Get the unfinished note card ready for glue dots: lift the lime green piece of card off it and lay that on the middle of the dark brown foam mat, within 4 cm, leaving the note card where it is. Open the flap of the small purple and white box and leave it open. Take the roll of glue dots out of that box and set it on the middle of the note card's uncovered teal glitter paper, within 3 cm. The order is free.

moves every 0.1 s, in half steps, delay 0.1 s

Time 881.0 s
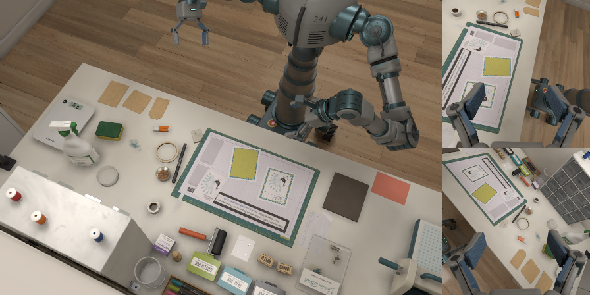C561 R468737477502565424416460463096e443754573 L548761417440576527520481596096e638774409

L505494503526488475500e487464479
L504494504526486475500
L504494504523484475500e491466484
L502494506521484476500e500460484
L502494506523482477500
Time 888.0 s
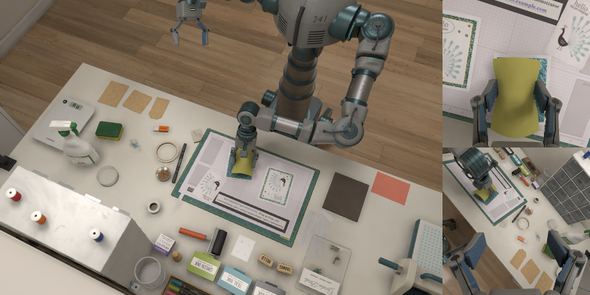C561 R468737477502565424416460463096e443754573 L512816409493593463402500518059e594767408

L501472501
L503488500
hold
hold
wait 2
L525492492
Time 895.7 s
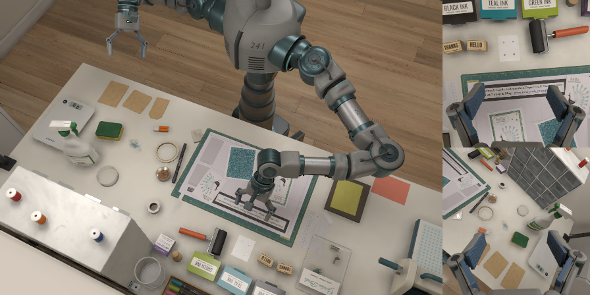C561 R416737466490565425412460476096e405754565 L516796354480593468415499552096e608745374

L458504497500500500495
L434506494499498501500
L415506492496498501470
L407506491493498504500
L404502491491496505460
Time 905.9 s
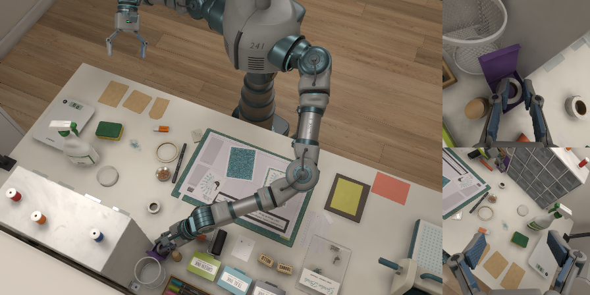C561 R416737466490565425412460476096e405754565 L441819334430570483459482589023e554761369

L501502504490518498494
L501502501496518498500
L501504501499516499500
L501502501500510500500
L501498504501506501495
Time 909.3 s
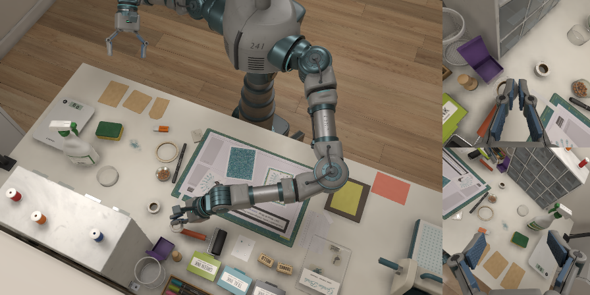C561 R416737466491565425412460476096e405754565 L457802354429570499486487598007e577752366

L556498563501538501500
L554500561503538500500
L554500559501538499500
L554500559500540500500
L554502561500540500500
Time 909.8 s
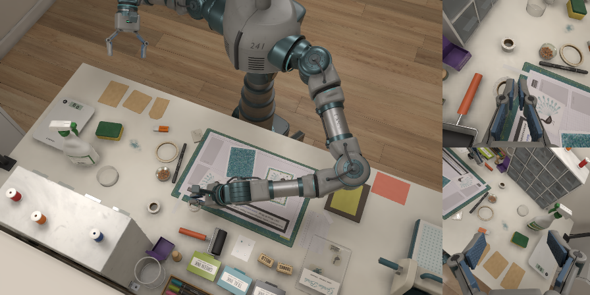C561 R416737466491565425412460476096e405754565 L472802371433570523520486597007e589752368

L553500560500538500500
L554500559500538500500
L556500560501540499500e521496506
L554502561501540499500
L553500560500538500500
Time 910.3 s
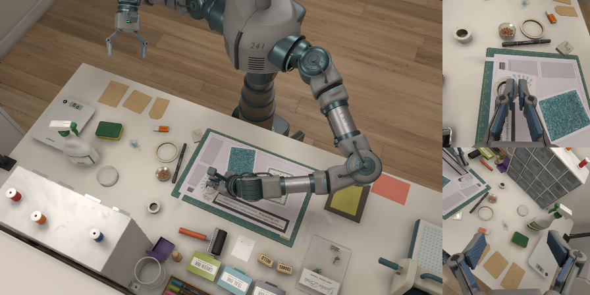C561 R416737466490565425412460476096e405754565 L487803386445570545552486584007e596752370

L554502559500538500500
L559504560500538500500
L560512565501536499500
L562528568501528499500
L562544568501518501500
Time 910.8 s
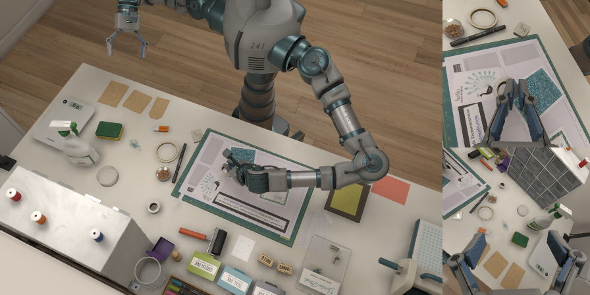C561 R416737466490565425412460476096e405754565 L502805403463570561576486563007e602753373

L553548557501508501500
L543546545
L525536526
L513526512
L504512502499500499500
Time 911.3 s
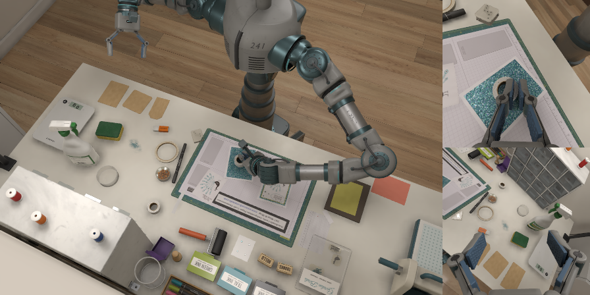C561 R416737466490565425412460476096e405754565 L513817414466570563580486559007e608755376

L501504501499500499510
hold
hold
hold
hold
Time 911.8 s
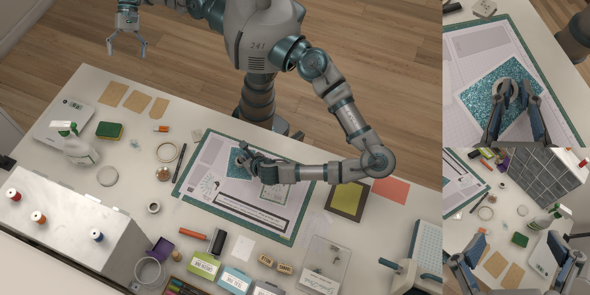C561 R416737466490565425412460476096e405754565 L513819414466570563580486559017e608755376

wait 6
L500498500
Le493496495
hold
L501496501
L503494503
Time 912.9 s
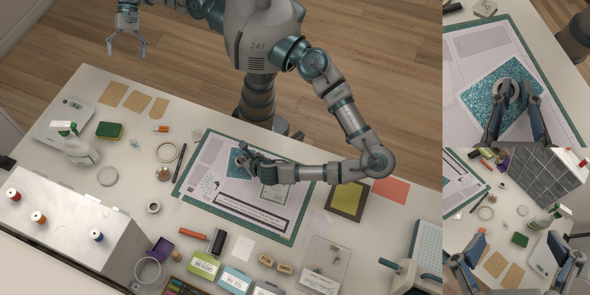C561 R416737466490565425412460476096e405754565 L512819414466570563580486559017e607755376

L503482500
L503466497500500500520
L508450488
L513438478501500501540
L519430470
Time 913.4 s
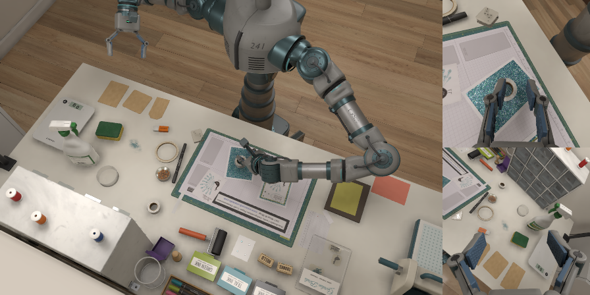C561 R416737466490565425412460476096e405754565 L514809412466570563580486559053e611750377

L520428469500502500517
L516442475
L510460484
L506478492
hold
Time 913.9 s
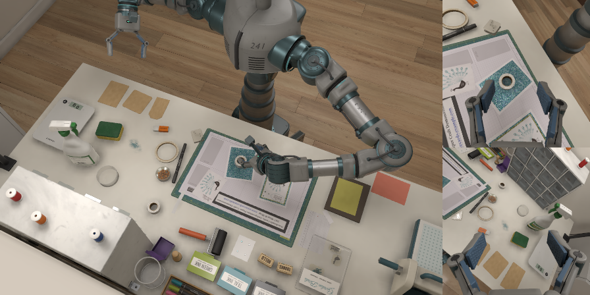C561 R416737466490565425412460476096e405754565 L517796406466570563580486558070e615745378

hold
hold
hold
hold
hold
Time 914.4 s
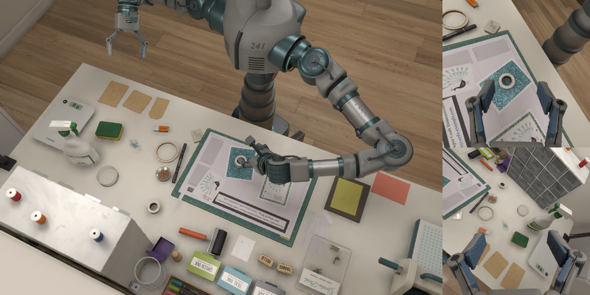C561 R416737466490565425412460476096e405754565 L517796406466570563580486558070e615745378

hold
hold
hold
hold
hold
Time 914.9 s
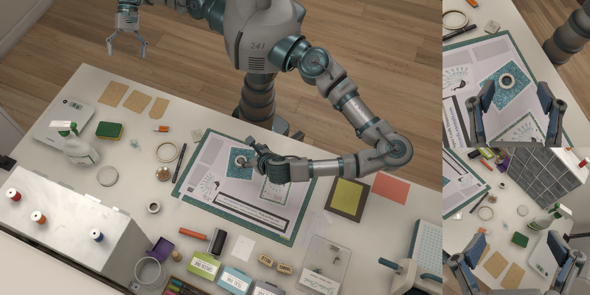C561 R416737466490565425412460476096e405754565 L517796406466570563580486558070e615745378

done
